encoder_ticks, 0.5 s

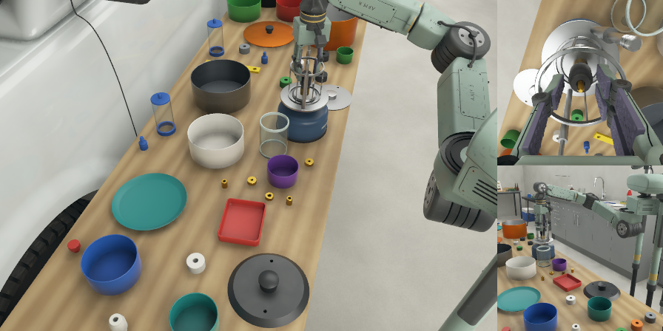R joints 61 107 -77 84 -74 104 -122, 745 -154 200, 0 0 -100, 51 86 0, 40. Torso joints 615. Base. Camera 108 636 847, 52 -47 -71, -68 -74 -1
2743,3264,1177,3007,1205,3234,660,40,615,0,0,2048

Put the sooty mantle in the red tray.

2746,3257,1173,3015,1200,3228,662,28,615,0,0,2048
